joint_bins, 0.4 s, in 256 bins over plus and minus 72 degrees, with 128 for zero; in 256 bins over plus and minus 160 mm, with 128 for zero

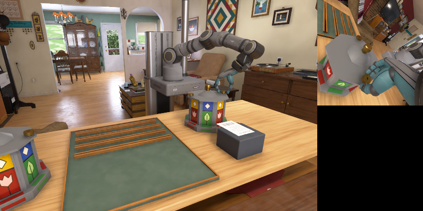R joints -32 64 -47 54 20 106 141, 508 37 161, 0 0 -100, -84 -55 0, 28, tips 15 19 103, 20 59 105, 5 60 105. Torso joints 582. Base. Camera 1178 -589 381, -87 38 -32, 40 92 -2

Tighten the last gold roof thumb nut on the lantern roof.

100 102 126 177 96 69 77 94 126 127 129 128 129 128 128 128 128 128 128 128 128
